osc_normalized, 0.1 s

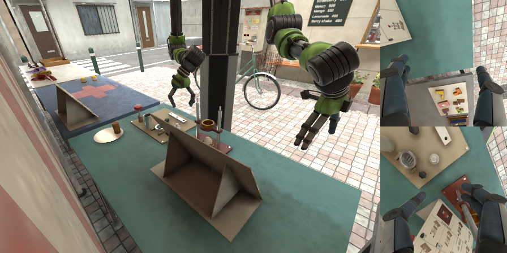R 355 -165 990, -1 0 -100, -37 93 0, 67, tips 0 -43 145, 12 42 147, -12 42 147. L 659 324 1033, 0 0 -100, -58 82 0, 126, tips 0 75 145, 12 -74 147, -12 -74 147. Base. Camera 1168 19 1358, -84 -15 -52, -16 99 -4

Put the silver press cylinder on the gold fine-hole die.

[-0.046, -0.141, -0.027, -0.001, 0.001, -0.069, -0.07, 0.000, 0.000, 0.000, 0.000, 0.000, 0.000, 0.000, 0.000, 0.000, 0.000, 0.000, 0.000, 0.000, 0.000, 0.000, -1.00, 0.000, 0.000, 0.000, 0.000, 0.000, 0.000, 0.000, 0.000, 0.000, 0.000, 0.000, 0.000]
